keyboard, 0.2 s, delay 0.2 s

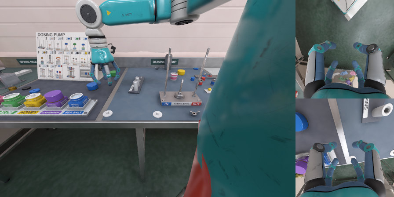R -174 175 396, -1 100 0, 53 1 -85, 54, tips 0 -33 124, 33 0 124, 0 34 124, -34 0 124. L -336 136 -115, -1 100 0, 81 1 -59, 59, tips 0 36 123, 36 0 123, 0 -36 123, -36 0 123. Base. Head -54 34. Camera 273, 0 57 82, 100 0 0

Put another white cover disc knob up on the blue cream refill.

R> d53 r1 w22 e1
